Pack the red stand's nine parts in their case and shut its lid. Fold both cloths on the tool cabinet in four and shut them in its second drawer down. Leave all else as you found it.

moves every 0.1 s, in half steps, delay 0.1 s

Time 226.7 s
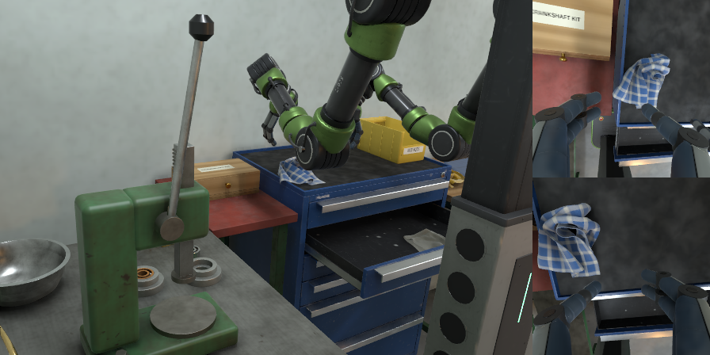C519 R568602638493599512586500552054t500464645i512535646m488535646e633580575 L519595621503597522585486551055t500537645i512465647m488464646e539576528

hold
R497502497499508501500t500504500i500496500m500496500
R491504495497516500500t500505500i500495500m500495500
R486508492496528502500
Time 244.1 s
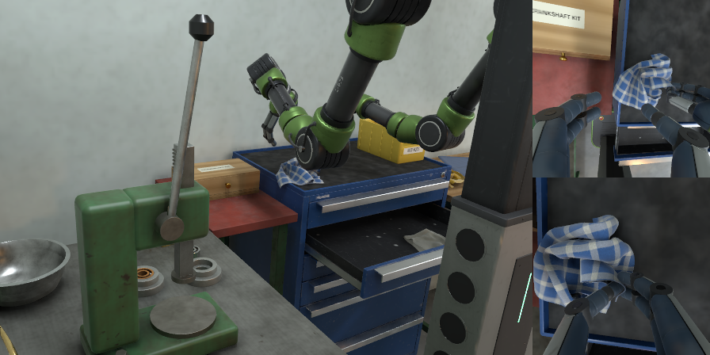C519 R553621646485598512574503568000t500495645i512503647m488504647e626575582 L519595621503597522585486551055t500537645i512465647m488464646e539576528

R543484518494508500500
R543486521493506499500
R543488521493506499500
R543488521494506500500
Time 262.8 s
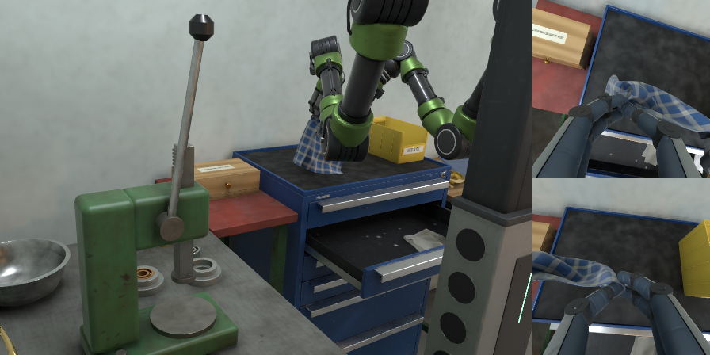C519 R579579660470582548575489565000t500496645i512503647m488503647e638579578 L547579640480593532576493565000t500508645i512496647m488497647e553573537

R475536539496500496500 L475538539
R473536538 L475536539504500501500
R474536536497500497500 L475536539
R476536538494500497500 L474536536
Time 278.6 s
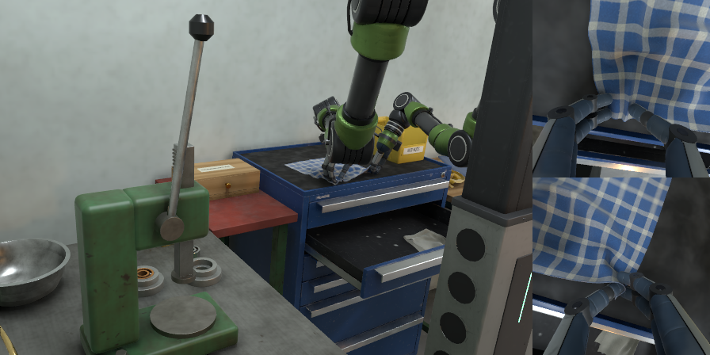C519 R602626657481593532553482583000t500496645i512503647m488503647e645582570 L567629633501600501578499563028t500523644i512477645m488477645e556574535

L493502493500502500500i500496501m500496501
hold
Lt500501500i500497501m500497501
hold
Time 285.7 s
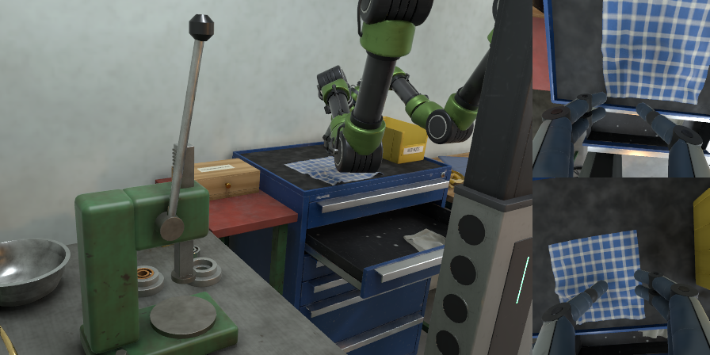C519 R581597678487597520585500552036t500473646i512526647m488526646e640575604 L566605632496600506584499555041t500529646i512472647m488472647e562581538

R481498458 L483500457 B509487500
R484500458 L483500457 B509487500
R486498457 L484498455 B509487500
R484498458 L486498457 B509488500
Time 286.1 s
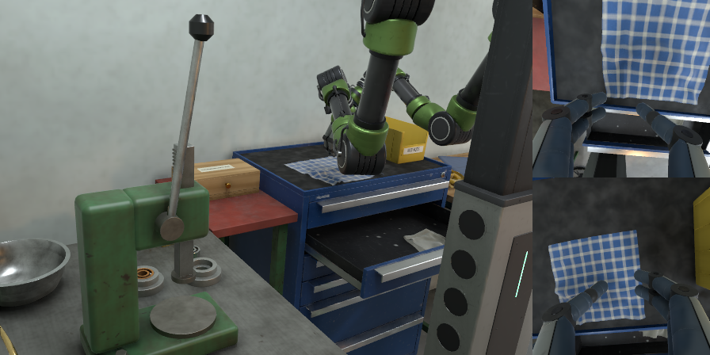C519 R581597678487597520585500552036t500473646i512526647m488526646e643577606 L566605632496600506584500555041t500529646i512472647m488472647e564582539

R486498459 L486498459 B508489500
R484498464 L484500464 B508489500
R486498465 L486500465 B507490500
R487500467 L489500468 B506491500
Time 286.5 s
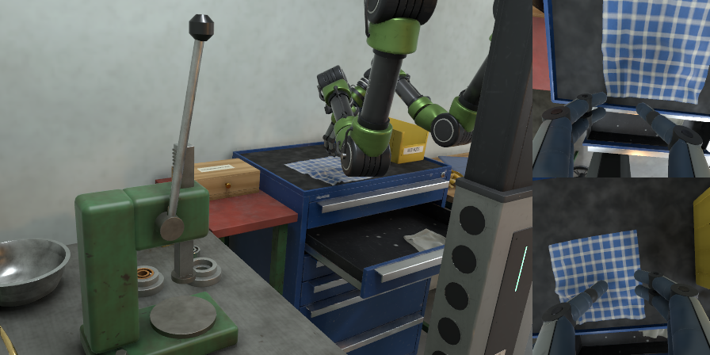C519 R581597678487597521585500552036t500473646i512526647m488526646e646578609 L566605632496600506584499555041t500529646i512472647m488472647e567583540

R489500471 L489498471 B506492500
R490498472 L489498474 B506493500
R491498478 L491498478 B504494500
R492498482 L494500480 B503495500
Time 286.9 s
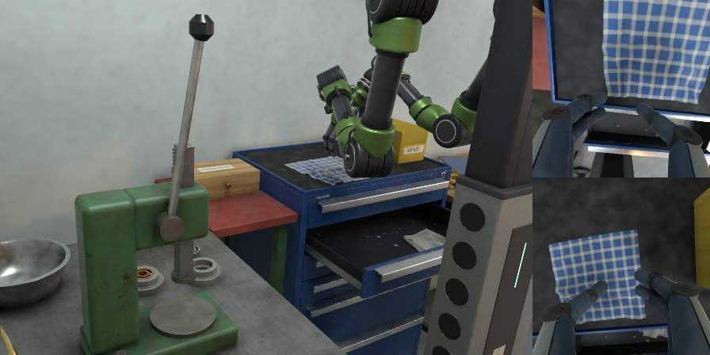C519 R581597677487597520585500552036t500473646i512526647m488526646e648579610 L566605632496600506584500555041t500529646i512472647m488472647e569584541

R497498483 L497498483 B503496500
R497498486 L497498486 B502497500
hold
hold
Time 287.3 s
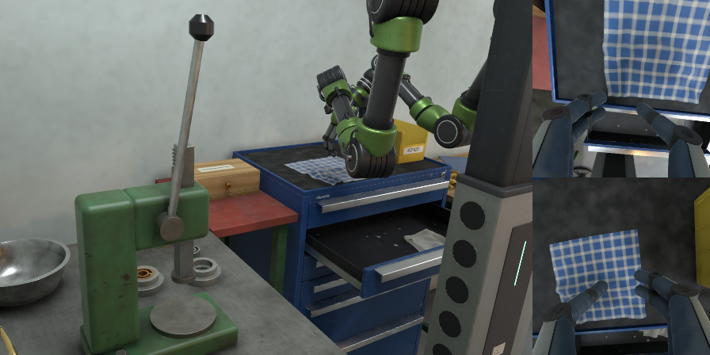C519 R581597677487597520585500552036t500473646i512526647m488526646e649580611 L566605631496600506584500555041t500529646i512472647m488472647e570584541

hold
hold
hold
hold
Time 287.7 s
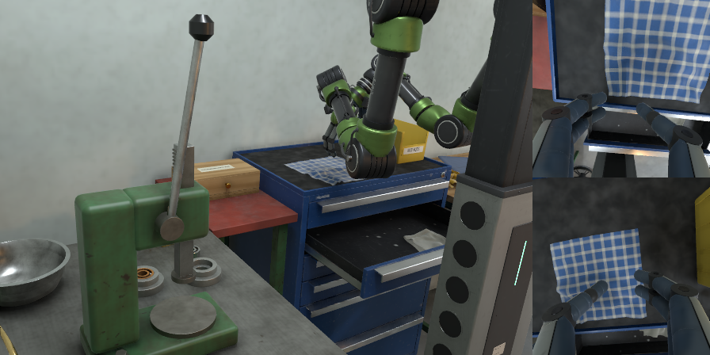C519 R580597676487597520585500552036t500473646i512526647m488526646e649580611 L565605631496600506584500555041t500529646i512472647m488472647e570584540

R490504502499500499500t500497500i500503500m500504500 L506504503t500502500i500498500m500498500
R478510507497500497500t500496500i500504500 L513510507
R459518514493498496500 L522518515497500500500
R446524520490498493500 L528524520496500499500
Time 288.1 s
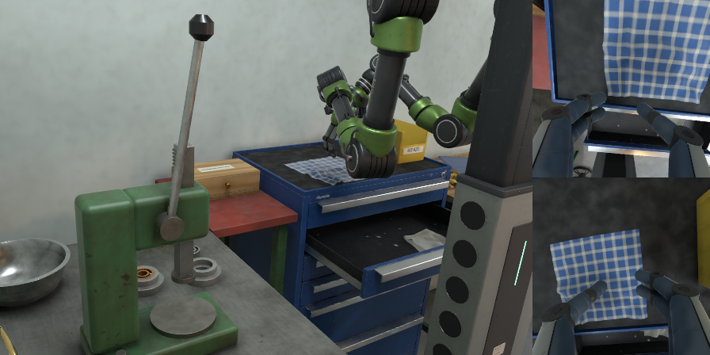C519 R579598677488597520585500552040t500471646i512528647m488528646e648579612 L566606631496600506584500555043t500531646i512471647m488471647e570584540

R436530525488496492500 L532528524
R430532525488496492500 L534530526496498499500
R430536525488496492500 L536532526
R436540522488498492500 L535532524497498497500
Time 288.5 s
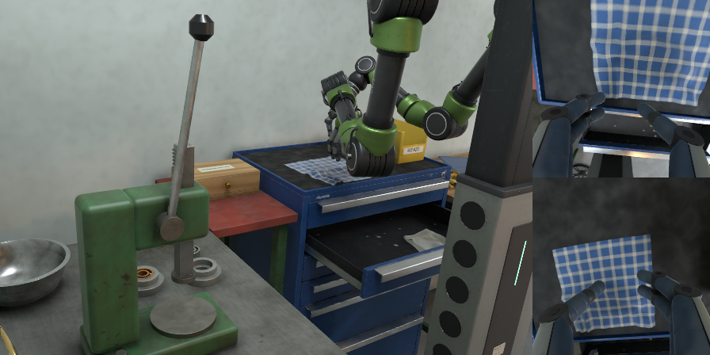C519 R570603681492599513585500553044t500469646i512530647m488530646e641575619 L571610635497600504583501555044t500531646i512470647m488470647e571584543

R441544519488498492500 L536532523497498497500
R448550515490498493500 L535530524
R455556513491498492500 L536530526496500499500
R464560510491498492500 L534530526
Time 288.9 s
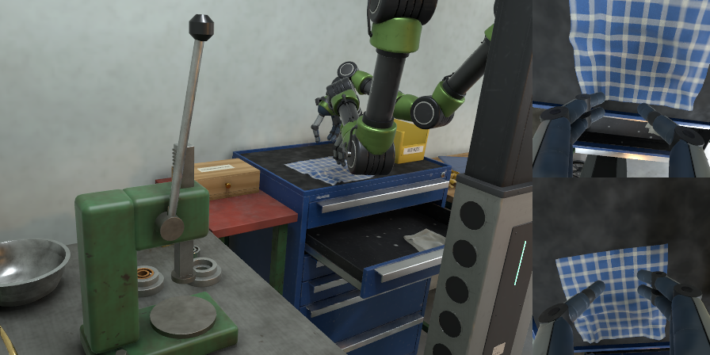C519 R560610684496600506584500555044t500469646i512530647m488530646e632568626 L576616639498600501583501556044t500531646i512470647m488470647e571584546

R469554507493498493500 L530526520496500499500
R477544504494498495500 L525520517
R486528501 L516512509
hold
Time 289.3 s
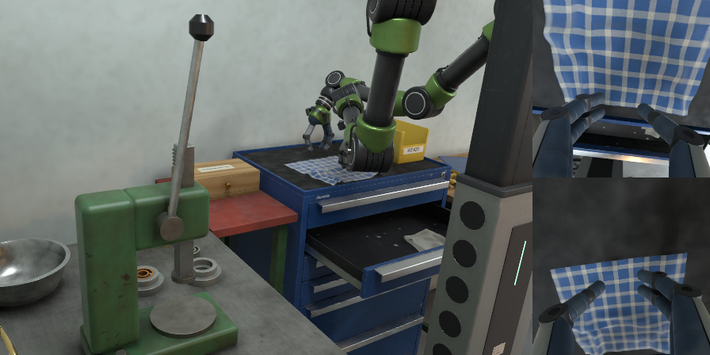C519 R554619686501600502583499556044t500469646i512530647m488530646e626563630 L581620643498600499583502556044t500531646i512470647m488470647e572583549

hold
hold
hold
hold
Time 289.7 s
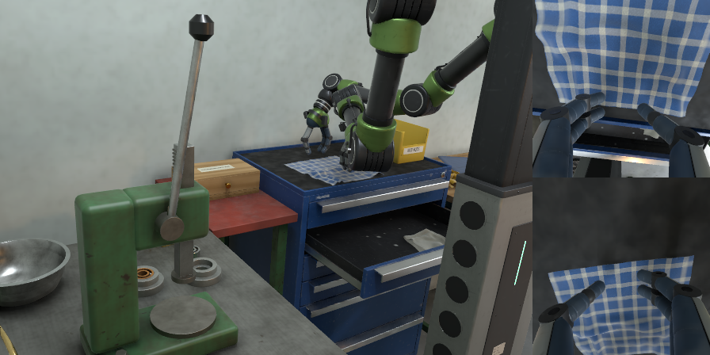C519 R553621686501600501583498556044t500469646i512530647m488530646e625561631 L582621644498600499583502556044t500531646i512470647m488470647e572583550

hold
R503498500 L503500500
R503498500
hold
hold
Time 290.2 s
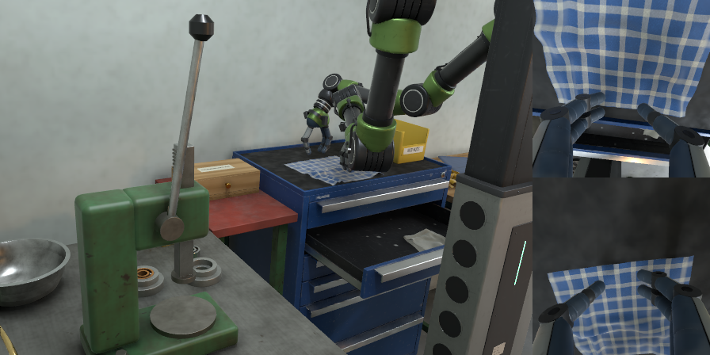C519 R553621687501600501583498556044t500469646i512530647m488530646e626561631 L582621644498600499583502556044t500531646i512470647m488470647e572583550

hold
R500504497 L500504497
R500510497 L500510497
R498518496 L500518497
R498524496 L500524497
R500528494 L500528497
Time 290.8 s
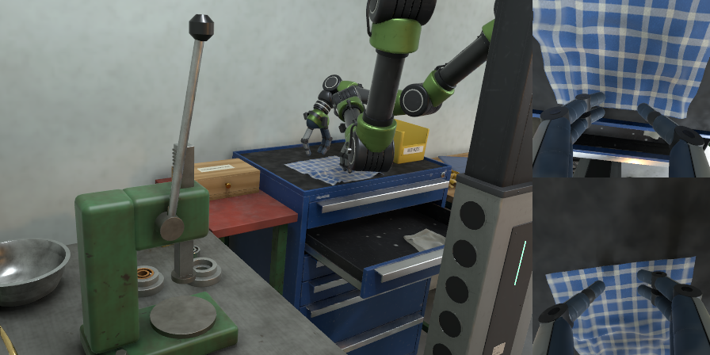C519 R553623687501600501583498556044t500469646i512530647m488530646e625561631 L582623644498600499583502556044t500531646i512470647m488470647e572583549

R500528494 L500530497
R501524496 L500526497
R500520497 L500520497
L500512497
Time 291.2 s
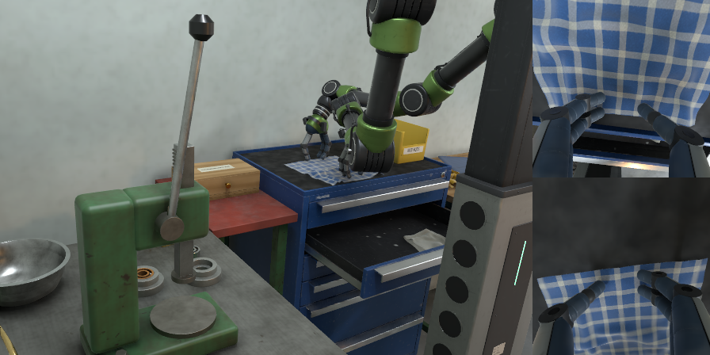C519 R553627686501600501583498556044t500469646i512530647m488530646e625561632 L582627644498600499583502556044t500531646i512470647m488470647e572583549

hold
hold
hold
Rt500504500i500495500m500496500 L501502499500500500500t500496500i500505500m500505500
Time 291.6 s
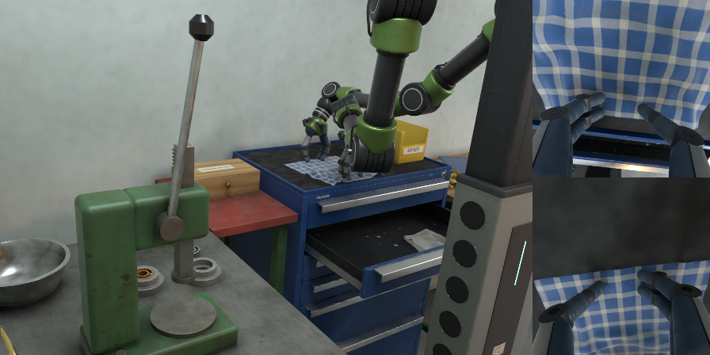C519 R553628686501600501583499556044t500469645i512530647m488530646e625561632 L582629644499600499583502556044t500531645i512470647m488470647e572583548

Rm500495500 Lt500495500
Rt500505500i500495500 Li500505500m500505500
Rt500505500i500495500m500495500 Lt500495500i500505500m500505500
Ri500495500m500495500 L500502497t500495500i500505500m500505500
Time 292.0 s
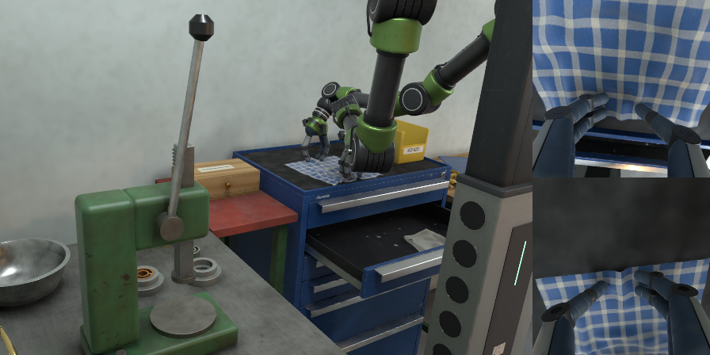C519 R553628686501600501583499556035t500473645i512525647m488525646e625561632 L582629644499600499583501556036t500527645i512475647m488474647e572583548

Rt500504500i500495500m500495500 Lt500495500i500505500m500505500
Rt500504500i500495500m500495500 Lt500495500i500505500m500505500
Rt500504500i500495500m500495500 Lt500496500i500505500m500505500
Rt500504500i500495500m500495500 Lt500496500i500505500m500505500
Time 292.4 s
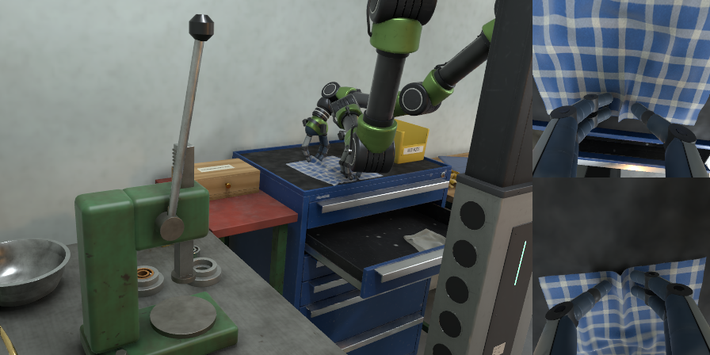C519 R553629686501600501583499556025t500478645i512520647m488520646e625561632 L582629644499600499583501556024t500521645i512480647m488480647e572583548

Rt500504500i500495500m500495500 Lt500496500i500505500m500505500
Rt500504500i500495500m500495500 Lt500496500i500505500m500505500
Rt500504501i500495500m500495500 Lt500496500i500505500m500505500
Rt500503501i500495500m500495500 Lt500496500i500505500m500505500
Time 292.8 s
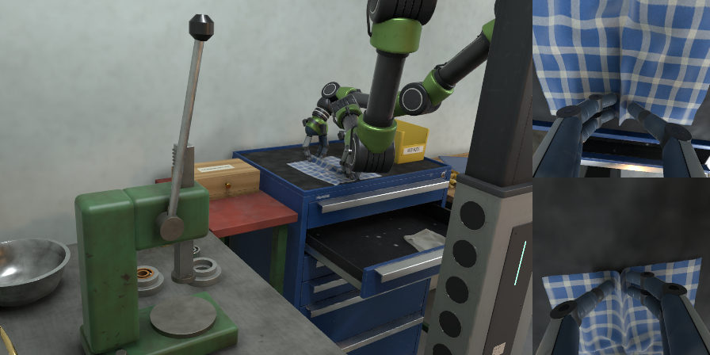C519 R553629686501600501583499556014t500483645i512514646m488514647e625561632 L582629644499600499583501556014t500517645i512486647m488485647e572583548

Rt500504500i500495500m500495500 Lt500496501i500505500m500505500
Rt500505500i500495500m500495500 Lt500496501i500505500m500505500
Rt500505500i500495500m500495500 Lt500496500i500505500m500505500
Rt500504500i500495500m500495500 Lt500495500i500506500m500505500
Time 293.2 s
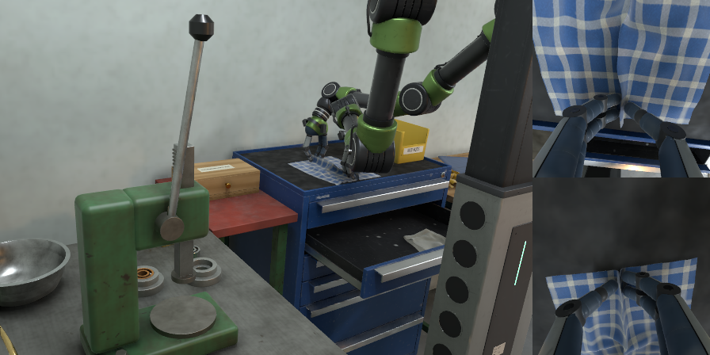C519 R553629686501600501583499556004t500488645i512509646m488508647e625561632 L582628644499600499583501556003t500512646i512492647m488491647e572583548

Rt500504500i500495500m500495500 Lt500495500i500506500m500505500
Rt500505500i500495500m500495500 Lt500495500i500506500m500505500
Rt500501500i500494500m500494500 Lt500499499m500506499
Rt500505498i500495498m500495498 Lt500497499i500504499m500503499
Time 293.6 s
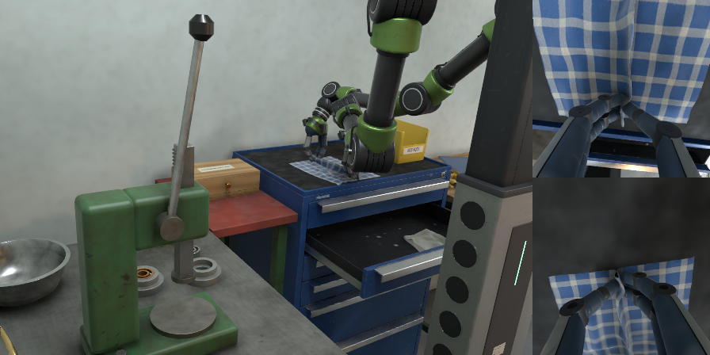C519 R553628686501600501583499556000t500489646i512507648m488505648e625561632 L582628644499600500583501556000t500510647i512495648m488493648e572583548

Rt500516492i500486493m500486493 Lt500487494i500511495m500510495
Rt500526486i500480489m500480489 Lt500477488i500517490m500517491
Rt500528484i500478488m500478488 Lt500471483i500522487m500522488
hold
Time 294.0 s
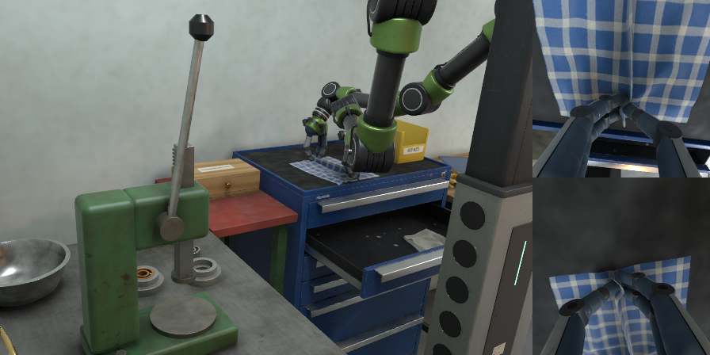C519 R553628686501600501583498556000t500490646i512505647m488504647e625561632 L582629644499600499583501556000t500509645i512497647m488495647e572583548

Lt500473484
Rm500478488 Lm500520489
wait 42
R503496497 L501494499
R503488497 L501484499
R501476499499498501500 L501472499501498499500
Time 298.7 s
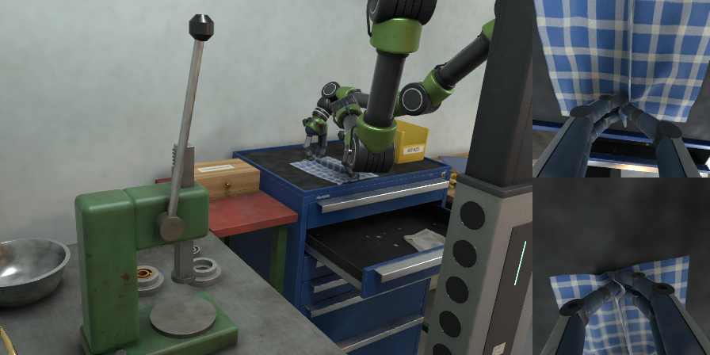C519 R553628686501600501583498556000t500491645i512505647m488503647e625561632 L582628643499600499583502556000t500508645i512497647m488496646e572583548

R501464499 L500460497
R501456499499500504500 L500452497503500500500
R501452499497500506500 L498446496504502501500
R501448499499502507500 L498442496506502505500
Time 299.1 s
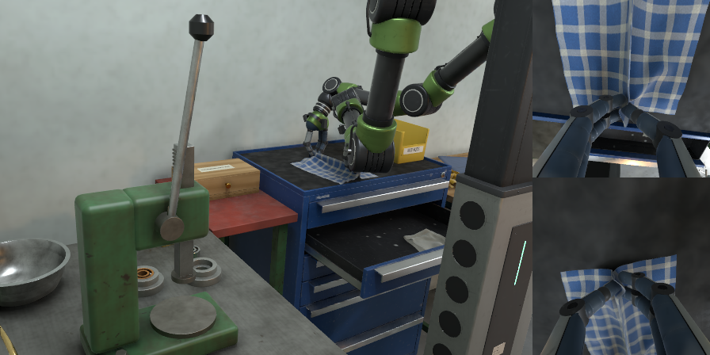C519 R553623686500600500583500556000t500491645i512505647m488503647e625561631 L582622644499600500583501556000t500508645i512497647m488496646e572583548

R500446500499502507500 L496440496506502505500
R500446500499502507500 L496442496505502507500
R500448500499502507500 L496444496506504508500
R499450499500502506500 L496446496506504508500
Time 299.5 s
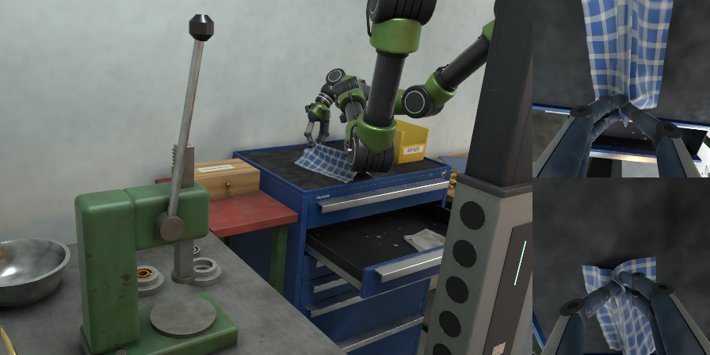C519 R553615686496600500583504556000t500491645i512505647m488503647e627562631 L581613643496600504583501555000t500508645i512497647m488496646e572583549

R499450499502504507500 L496446496507504507500
R501452499502504507500 L493448496507502507500
R501454499500504508500 L491452495505504507500
R500460500499502507500 L486460495506506508500
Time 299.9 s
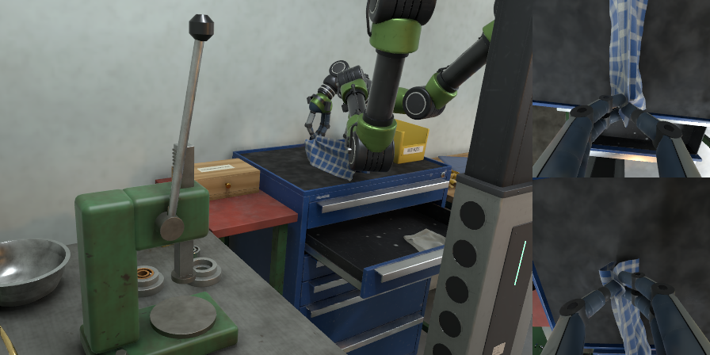C519 R552607687492600500584506554000t500491645i512505647m488503647e628563631 L580605643492599508584502554000t500508645i512497647m488496646e572583550

R500466500499502507500 L480466495506510508500
R499470501499508507500 L473474494507516510500
R499474501499514507500 L469478493506520511500
R497478503499518507500 L463484493506522511500
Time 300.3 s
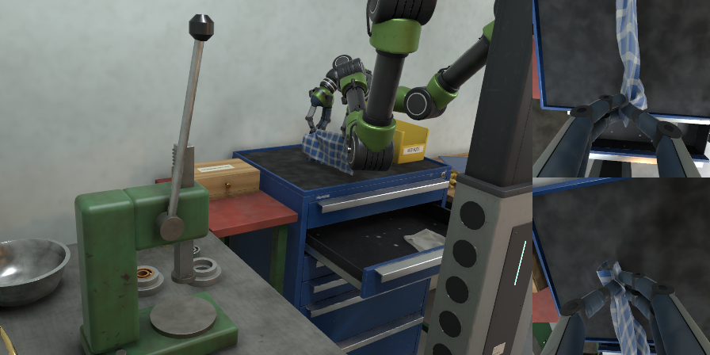C519 R552602687488599500585510552000t500491645i512505647m488503647e629564631 L576600643488599512587505549000t500508645i512497647m488496646e572583550

R496480504500520506500 L460490493506524511500
R496482507502522507500 L459492492506524511500
R496484507502524507500 L459494492506524511500
R496488507502524507500 L457494490506524511500
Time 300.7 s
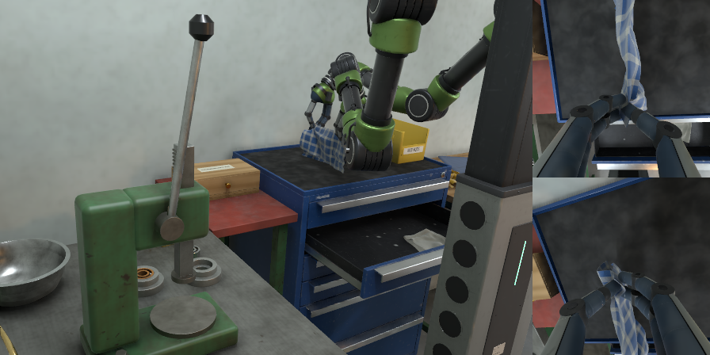C519 R551599688485599502590513542000t500491645i512505647m488503647e630565630 L570598642484597517592509537000t500508645i512498647m488496646e571583550

R496492507499524507500 L457494490506524511500
R496492507499524507500 L456494492506524511500
R496494507499524507500 L459496492506524511500
R495494506502522507500 L459496494508524512500
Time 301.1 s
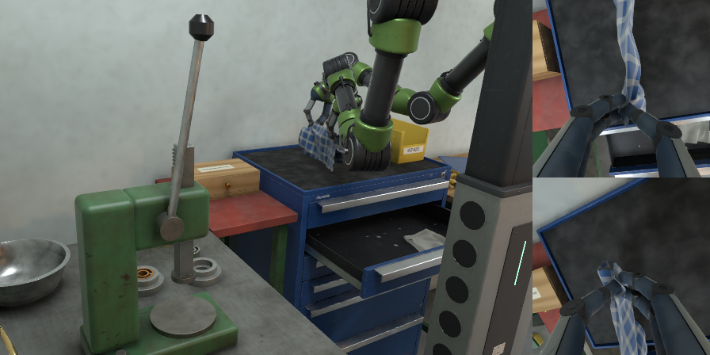C519 R550598690481598504594517530000t500491645i512505647m488503647e631566628 L563597641481596523596513525000t500508645i512498647m488496646e570583549

R495496506502522507500 L459498494508524512500t500474485
R496498504500524506500 L457498496508524512500
R496496504500524506500 L457500496506524511500
R496498504499524504500 L457500499508524512500
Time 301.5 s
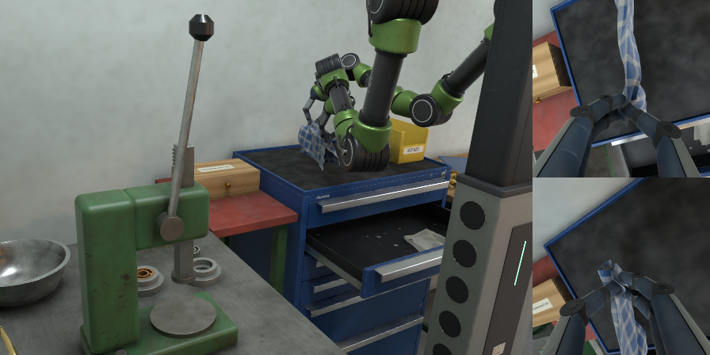C519 R549597691479597506596520517000t500491645i512505647m488503647e632568627 L556597641479593530597518513000t500508645i512498647m488496646e568583548

R496498504499524504500 L457502499509524511500
R494500503497524503500 L456502500509522511500
R494500503499524501500 L457502499509522511500
R496500502499524501500 L459502500509524511500
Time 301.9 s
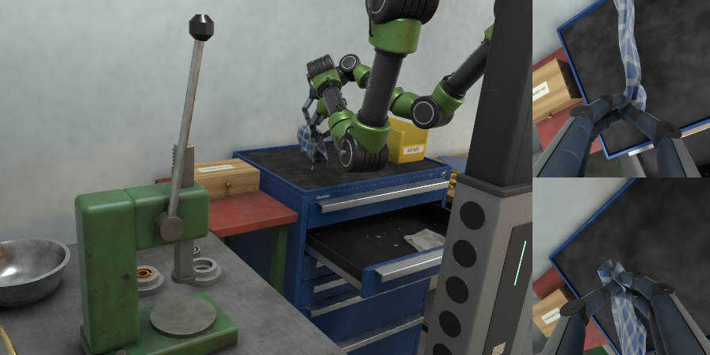C519 R548597692478597508597522504000t500491645i512505647m488503647e633569625 L549597641477590537597524501000t500508645i512498647m488496646e567583548

R496500502500524503500 L459502500509524511500
R496500502499524504500 L458502502508524512500
R496502502499524504500 L459500500508522512500
R496502502497522503500 L465500500507520510500
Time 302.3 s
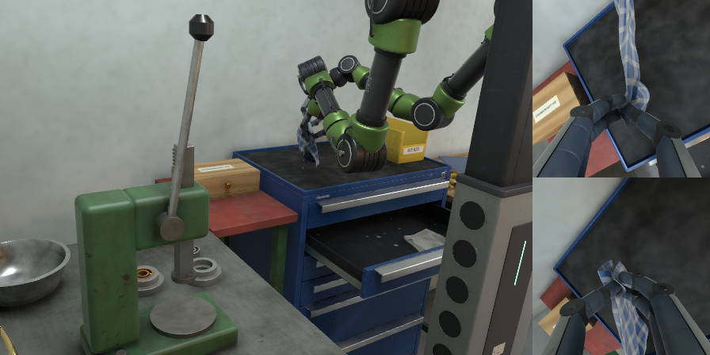C519 R548598693478597510597523491000t500491645i512505647m488503647e633570623 L542598642477587544595530490000t500508645i512498647m488496646e566583547

R497502500499516501500 L473500500505516507500
L482500499
R501498499500506500500
L497500497501502501500
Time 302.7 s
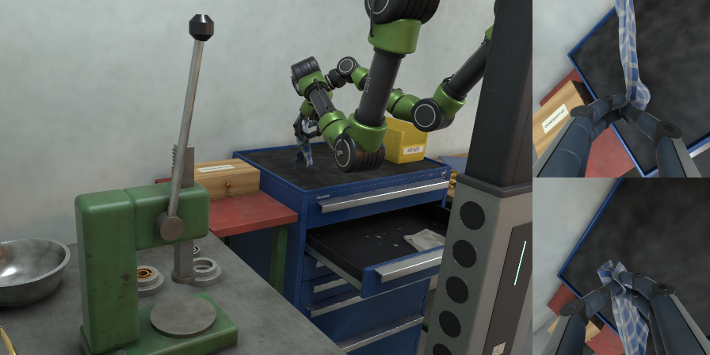C519 R547598693478597511596524483000t500491645i512505647m488503647e633570622 L537598642478585548593534483000t500508645i512498647m488496646e564583548

hold
hold
hold
hold
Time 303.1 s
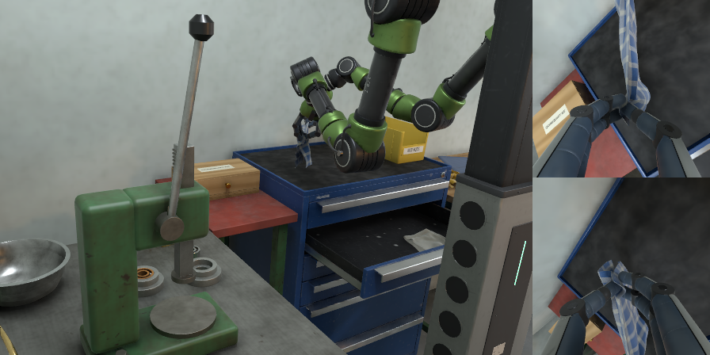C519 R547598693478597511595524482000t500491645i512505647m488503647e633571622 L537598642478585548592534482000t500508645i512498647m488496646e564583547

hold
hold
hold
hold
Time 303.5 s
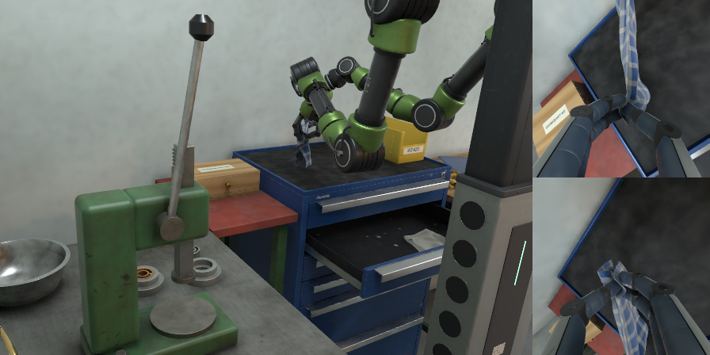C519 R547598693478597511595524482000t500491645i512505647m488503647e633571622 L537598642478585548592534482000t500508645i512498647m488496646e564583547

hold
hold
hold
hold
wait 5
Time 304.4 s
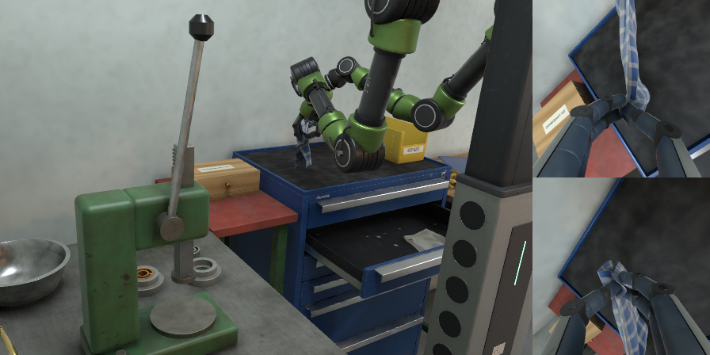C519 R547598693478597511595524482000t500491645i512505647m488503647e633571622 L537598642478585548592534482000t500508645i512498647m488496646e564583547

hold
hold
hold
hold
